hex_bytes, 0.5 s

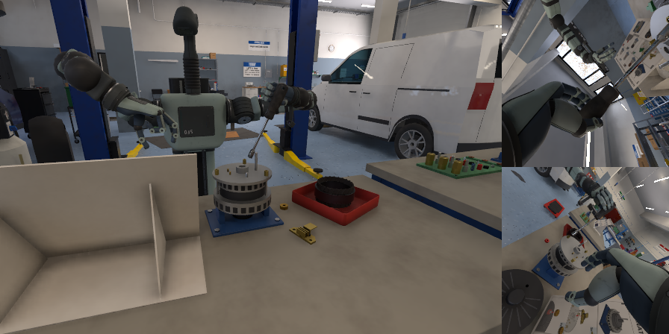R -222 142 602, 21 98 4, 96 -22 20, 53, tips 13 7 104, 20 72 105, 6 72 106, -8 34 55. L 69 50 725, -2 7 -100, 94 34 1, 26, tips 15 -17 105, 20 -55 105, 4 -55 105, -11 -54 102. Base. Camera 384, 0 33 95, 100 -1 0

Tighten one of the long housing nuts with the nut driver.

80080080080080080056180080080080080080080080080080080080083A80480F815859872DEF8008008008027F880E8008008007FE80F7FC800800800
